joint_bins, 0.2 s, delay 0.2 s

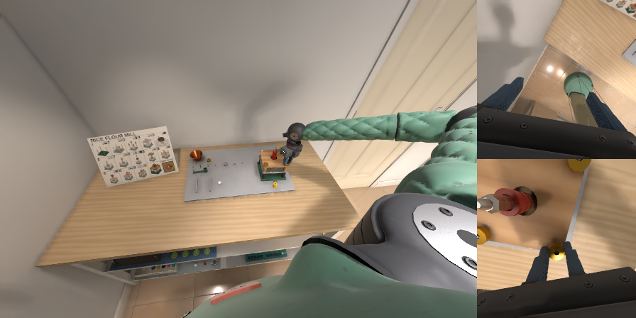R joints 83 84 -109 113 -102 66 -151, 574 -566 158, 0 0 -100, 5 -100 0, 27. L joints -2 113 14 112 115 -92 25, 588 555 633, 0 0 -100, 0 -100 0, 110. Torso joints 909. Base. Head -26 45. Camera 132 -36 811, 64 -31 -71, -44 -90 0

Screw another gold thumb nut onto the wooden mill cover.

127 128 129 128 128 128 212 0 128 128 128 128 128 128 128 255 128 128 128 128 128 128
